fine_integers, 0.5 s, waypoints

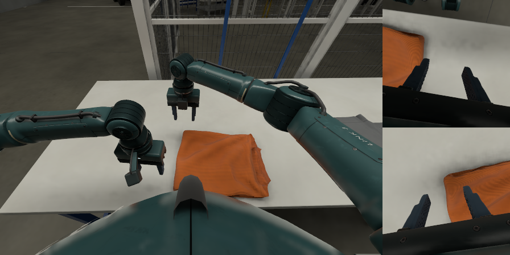R 537 26 924, 1 1 -100, -7 -100 -1, 60. L 311 123 925, 0 0 -100, 9 100 0, 60. Base. Head 0 48. Camera 108 -1 1337, 67 0 -74, 0 -100 0
53656,2610,92368,-31302,1067,-142,5997,31091,12270,92533,1401,31365,-13,5962,0,0,0,-18,8388

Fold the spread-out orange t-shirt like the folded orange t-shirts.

53454,2783,92061,-31301,1057,-164,5497,31096,10947,92111,1400,31365,-18,5462,0,0,0,-27,8388
